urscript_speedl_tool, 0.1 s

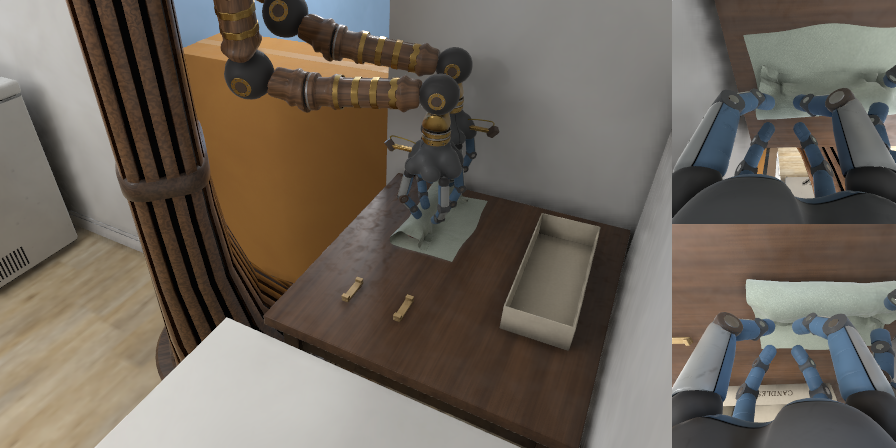R 195 705 1035, 0 100 0, 97 0 23, 42, tips 0 -31 179, 30 0 178, 0 30 179, -30 0 179. L 251 702 1190, 0 100 0, 23 0 -97, 47, tips 0 32 179, 31 0 179, 0 -35 179, -35 0 180. Base. Camera 1611, -2 58 81, 100 4 0

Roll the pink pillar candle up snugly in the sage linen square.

speedl(in_tool([0.051, 0.028, -0.016, 0.00, 0.00, 0.00]), a=5) # right
rq_move(200) # right
set_thumb([0.000, 0.000, 0.000]) # right
set_index([0.000, 0.000, 0.000]) # right
set_middle([0.000, 0.000, 0.000]) # right
set_ring([0.000, 0.000, 0.000]) # right
speedl(in_tool([-0.138, -0.162, -0.001, 0.00, 0.00, 0.00]), a=5) # left
rq_move(197) # left
set_thumb([0.000, 0.000, 0.000]) # left
set_index([0.000, 0.000, 0.000]) # left
set_middle([0.000, 0.000, 0.000]) # left
set_ring([0.000, 0.000, 0.000]) # left
set_base([0.000, 0.000, 0.00])
